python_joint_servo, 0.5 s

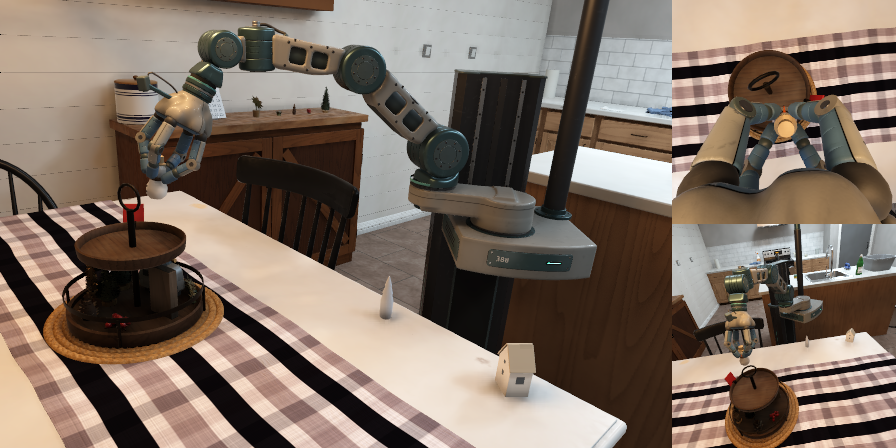R joints 100 -28 42 50 -16 59 131, 274 -726 282, 28 -40 -87, -94 5 -33, 22, tips 0 -18 157, 20 0 157, 0 23 157, -21 0 157. Torso joints 561. Camera 1236 -349 544, -94 -3 -34, -5 100 6
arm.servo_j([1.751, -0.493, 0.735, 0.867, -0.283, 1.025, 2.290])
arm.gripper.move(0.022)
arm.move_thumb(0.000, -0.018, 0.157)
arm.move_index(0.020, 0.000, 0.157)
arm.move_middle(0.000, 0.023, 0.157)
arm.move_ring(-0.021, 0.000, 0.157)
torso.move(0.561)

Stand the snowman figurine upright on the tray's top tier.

arm.servo_j([1.712, -0.441, 0.778, 0.802, -0.286, 1.043, 2.300])
arm.gripper.move(0.007)
arm.move_thumb(0.000, -0.013, 0.154)
arm.move_index(0.012, 0.003, 0.153)
arm.move_middle(-0.001, 0.008, 0.149)
arm.move_ring(-0.011, 0.003, 0.152)
